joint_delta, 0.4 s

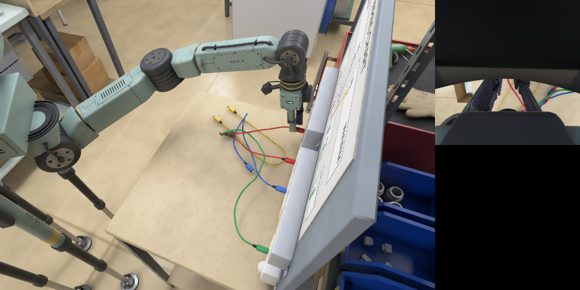R joints -24 103 79 56 -95 -95 3, 904 -85 87, 15 -12 -98, -60 -80 0, 20. Torso joints 617. Base. Camera 569 -545 716, 12 58 -81, 96 -26 -4

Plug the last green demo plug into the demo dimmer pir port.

R390553487657432433286500 B500500500
